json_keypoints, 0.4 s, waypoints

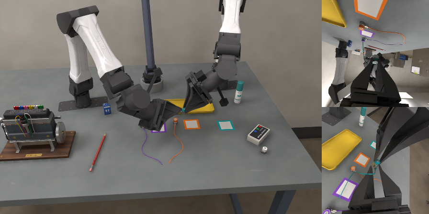R 321 28 109, 2 85 -53, 78 32 54, 18. L 323 62 105, -1 -84 -55, 100 1 -2, 14. Camera 1022 -174 656, -79 16 -59, 21 98 -1
{"right": {"points": [318.4, -74.0, 172.4, 305.9, 21.5, 98.4, 335.6, 33.8, 119.1]}, "left": {"points": [323.9, 162.5, 171.5, 340.0, 62.4, 105.1, 305.7, 62.2, 105.9]}}

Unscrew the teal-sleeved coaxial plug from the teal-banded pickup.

{"right": {"points": [319.0, -73.7, 171.8, 311.6, 24.0, 101.5, 329.9, 31.8, 114.4]}, "left": {"points": [323.7, 162.0, 172.1, 335.2, 62.1, 105.4, 310.9, 62.0, 105.9]}}
